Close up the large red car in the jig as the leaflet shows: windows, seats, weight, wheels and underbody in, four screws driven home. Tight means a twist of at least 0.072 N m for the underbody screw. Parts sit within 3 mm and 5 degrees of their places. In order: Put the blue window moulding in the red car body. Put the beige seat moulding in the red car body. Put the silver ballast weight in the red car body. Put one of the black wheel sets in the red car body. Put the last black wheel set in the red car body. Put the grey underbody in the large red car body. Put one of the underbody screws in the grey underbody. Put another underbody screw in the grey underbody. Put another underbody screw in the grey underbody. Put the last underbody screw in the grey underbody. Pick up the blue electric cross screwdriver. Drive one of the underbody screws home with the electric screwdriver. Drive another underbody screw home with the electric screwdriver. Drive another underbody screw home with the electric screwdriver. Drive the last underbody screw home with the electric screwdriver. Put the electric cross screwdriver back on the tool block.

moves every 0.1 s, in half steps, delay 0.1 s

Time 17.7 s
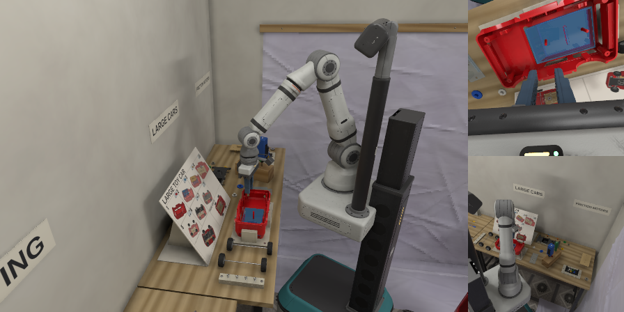C527 R509678530499600499459499409024e579560551

R487466577500540500500
R486468578502540499500
R487468580502540499500
R489468581502540499500
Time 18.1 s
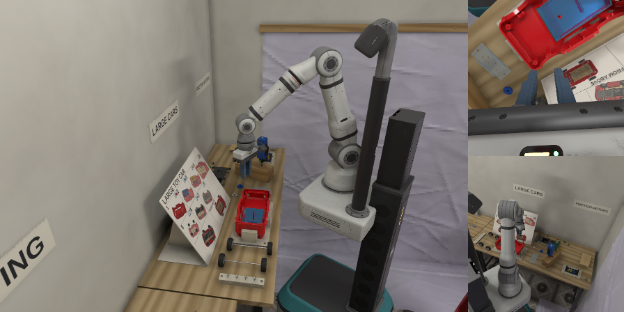C527 R507670546499600500435499424024e583558557

R489468581500540500500
R488472582500540500500
R488474582500540500500
R488476582502540499500
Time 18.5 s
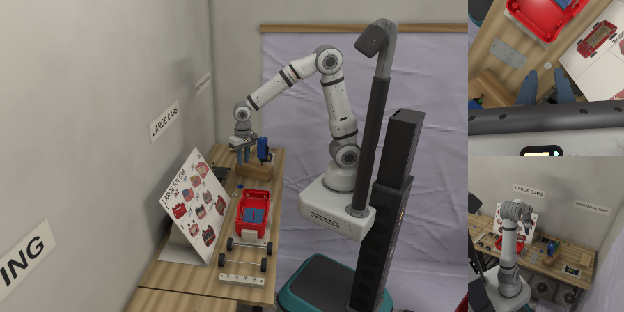C527 R504664562499600499416499446024e585557562

R490476583502540499500
R490478583500540500500
R491480584500540500500
R491482584500540500500
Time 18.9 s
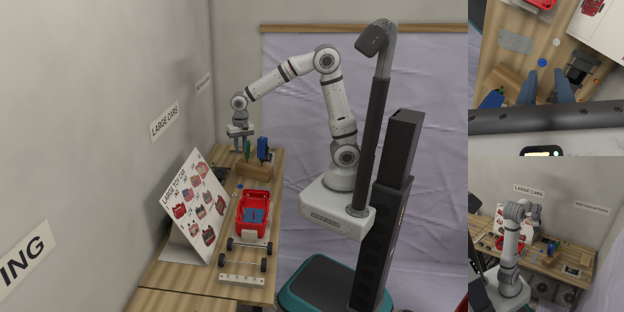C527 R502658578499600499404499472024e585557566

R489484585502540499500
R490488587502540499500
R492490586500538500500
R495492587500538500500
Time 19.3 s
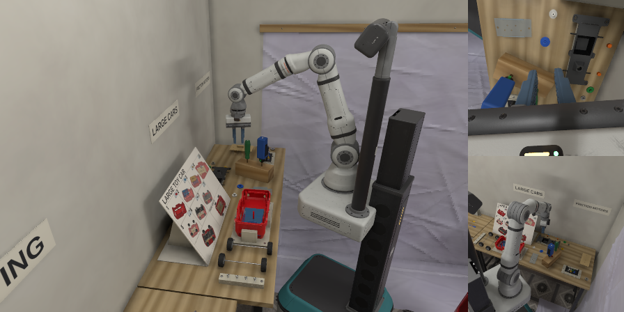C527 R500654596500600500400500501024e583558571

R495494587500540500500
R495500587502540499500
R493504588502540499500
R496508589500540500500
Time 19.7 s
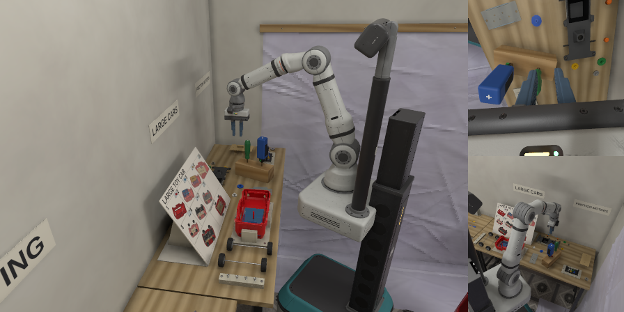C527 R499653613500600500404500529024e579560578

R498510588500540500500
R499516587500540500500
R501520586502540499500
R503526585503540501500
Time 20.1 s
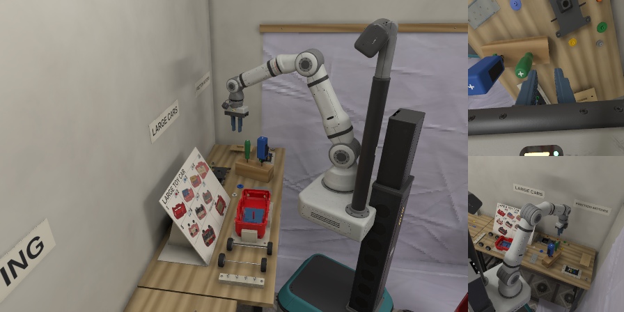C527 R499655633500600500418500558024e573565588

R502530583501540502500
R503536580500540500500
R504540579500540500500
R506544579500540500500
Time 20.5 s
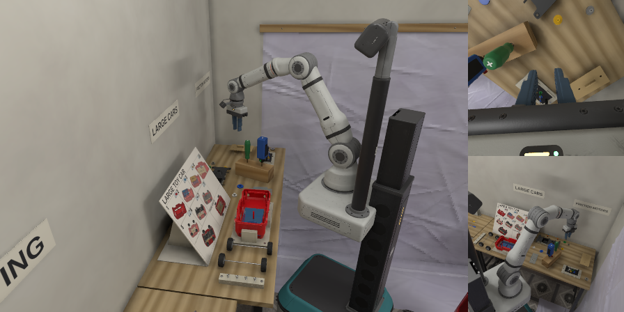C527 R499661647500600500436500576024e570569595

R508544578500540500500
R507546576502540499500
R505546577502538499500
R507544576500538500500
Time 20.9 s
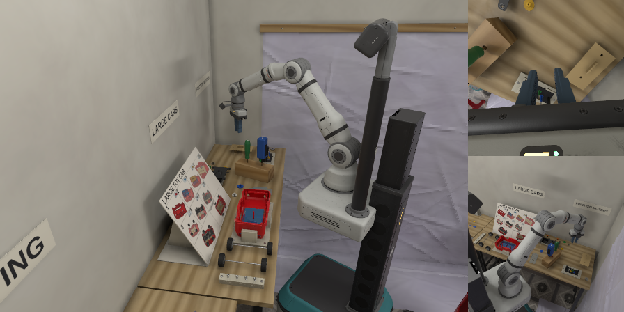C527 R501669663500600500460500592024e566576605

R508544578500540500500
R507546576501540502500
R505546577503540501500
R507544576500540500500
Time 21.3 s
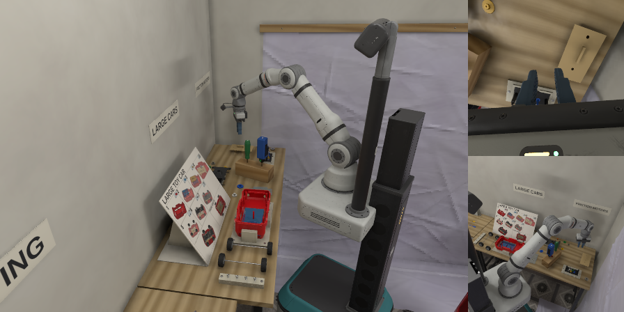C527 R502679680499600500491500600024e563588618

R508544578500540500500
R508548573500540500500
R507552562502536499500
R504562541500522500500
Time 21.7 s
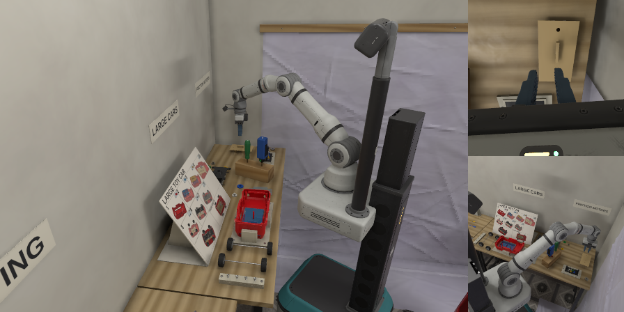C527 R504687693500600500516500599024e561597626

R502572520
R500576504
R501568502
R501542502
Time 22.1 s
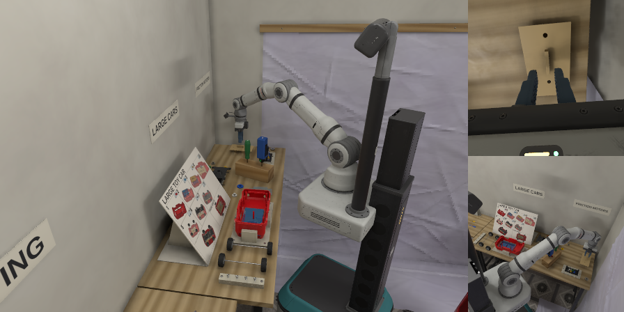C527 R504701696500600500522500597024e559606631

R501518502
hold
hold
hold
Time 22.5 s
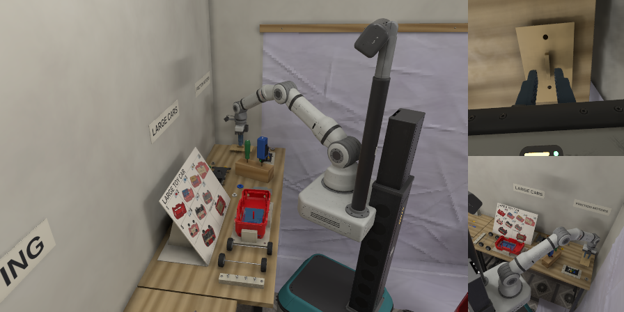C527 R504704696500600500522500598024e559608632

hold
R499504503
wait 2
R497516506
R494528510
R493532508
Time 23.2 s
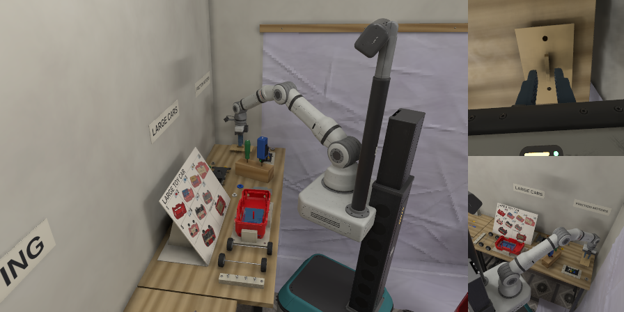C527 R504706697500600500522500598024e558610633

R496526505
R499516503
hold
hold
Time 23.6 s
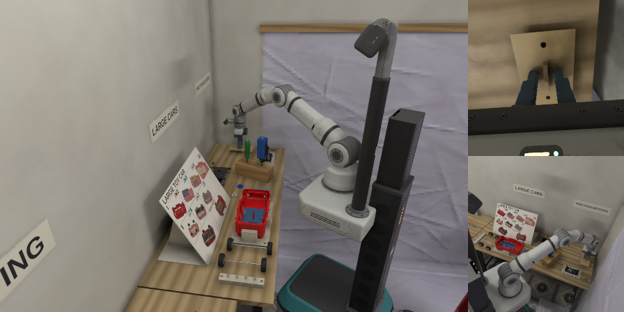C527 R503709697500600500522500598024e557612633

R501504502500502500492
hold
R499504503500500500500
R499504503500500500493
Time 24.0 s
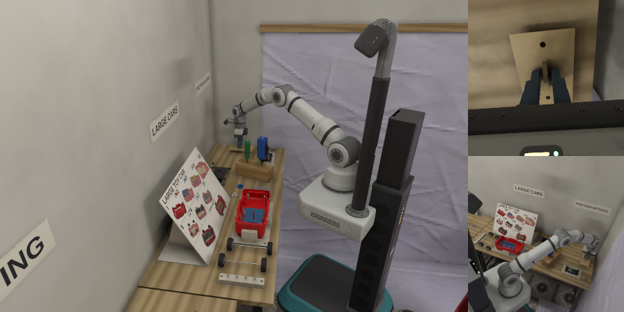C527 R503709697499600500523500597016e557612633

hold
R501502502500500500497
hold
hold
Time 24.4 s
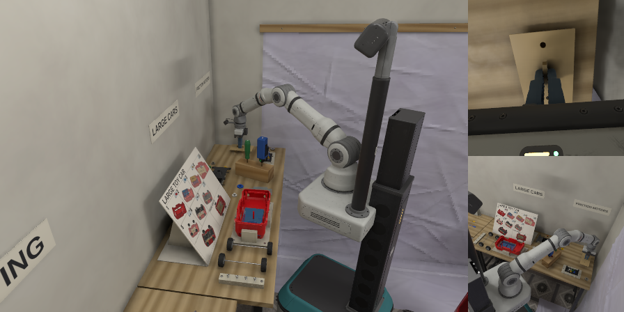C527 R503709697499600500523500597005e557612633

R499504503
R499504503500500500497
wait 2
R499476503
R499444503
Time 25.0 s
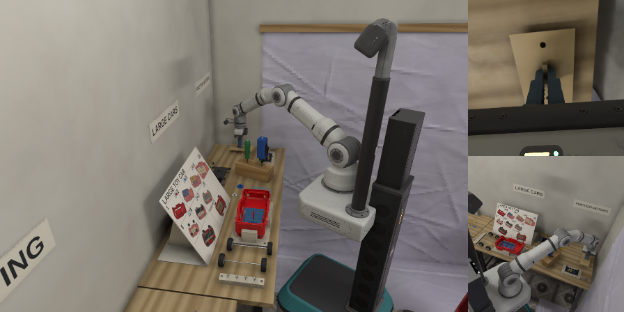C527 R503709697500600500523500597005e558611633

R499414498
R498400492
R494396476499498498500
R491402459499494498500
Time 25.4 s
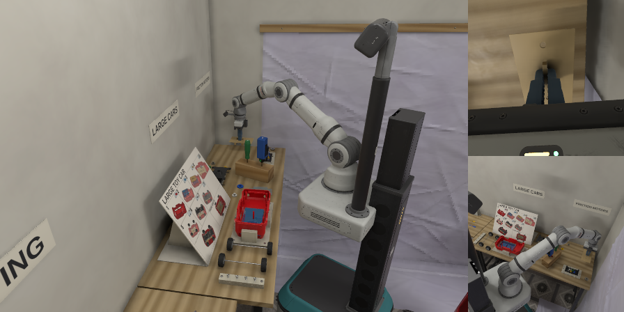C527 R503694696499600501523500597005e560603630

R487414439500486500500
R483426427498478501500
R481434415498474501500
R482440412497474499500
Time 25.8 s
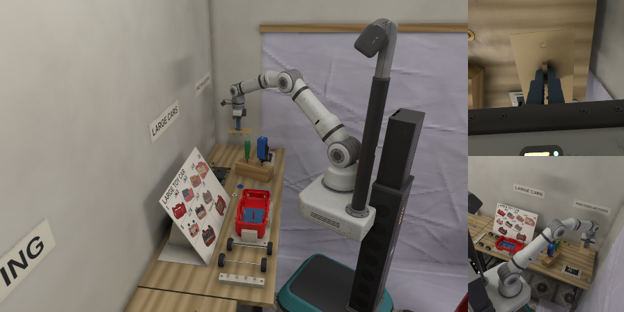C527 R500673682499600501511500599005e563587617

R483442409499472498500
R482444408500472500500
R482446408500472500500
R483448407497474499500
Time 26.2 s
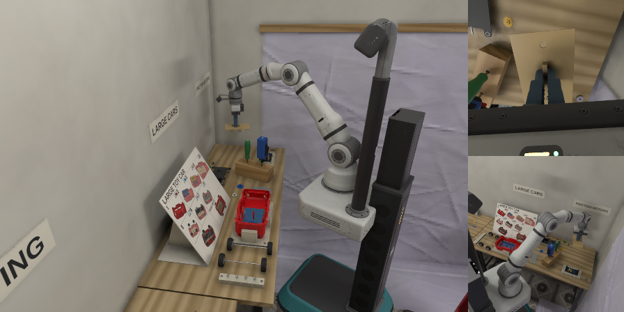C527 R497662665500600501494499600005e565578607

R484452404497472499500
R483456402498472501500
R487460400500472500500
R490464398500474500500
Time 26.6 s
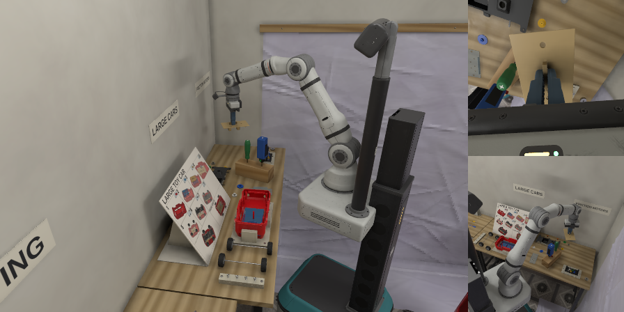C527 R494651644499600500474499597005e569570594

R491474396497474499500
R494484392497472499500
R499502394497472499500
R504518393500472500500
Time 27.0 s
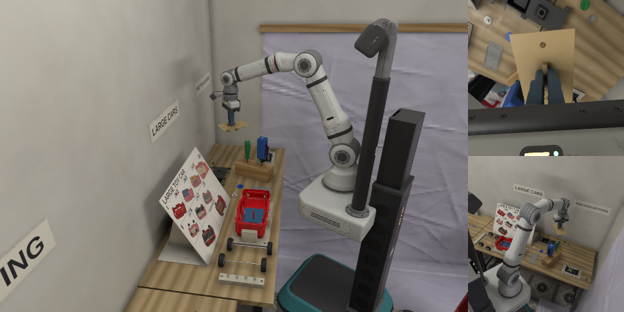C527 R492645619500600500454500589005e575563581

R507532396500474500500
R513540398498474501500
R516542400497472499500
R518542399497472499500
